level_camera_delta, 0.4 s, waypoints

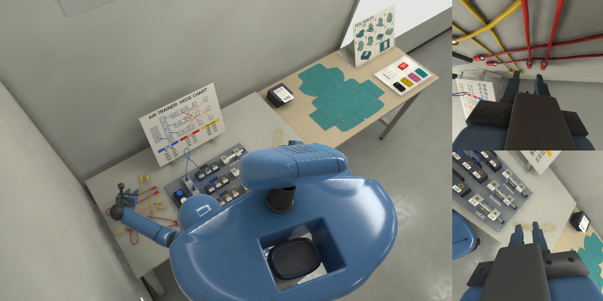R 316 1331 839, -47 74 48, 10 -50 86, 22. L -421 1541 706, 4 67 74, -100 0 6, 33. Base. Camera 1586, 3 85 53, 100 -4 0

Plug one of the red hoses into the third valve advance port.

R500499500 L502506498509493499490 B500500500
